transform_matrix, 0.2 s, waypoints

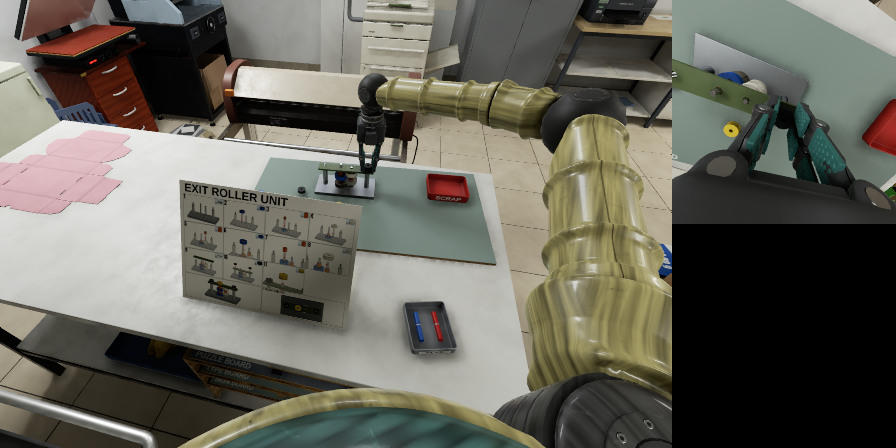R 860 -477 120, 0 0 -100, -46 -89 0, 22. Base. Head -24 46. Camera 125 -34 718, 64 -28 -72, -41 -91 0
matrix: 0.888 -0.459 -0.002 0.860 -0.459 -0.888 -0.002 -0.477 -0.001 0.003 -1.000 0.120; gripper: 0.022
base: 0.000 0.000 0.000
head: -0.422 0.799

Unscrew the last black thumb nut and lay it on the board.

matrix: 1.000 -0.024 -0.001 0.860 -0.024 -1.000 -0.002 -0.477 -0.001 0.002 -1.000 0.120; gripper: 0.000
head: -0.420 0.798
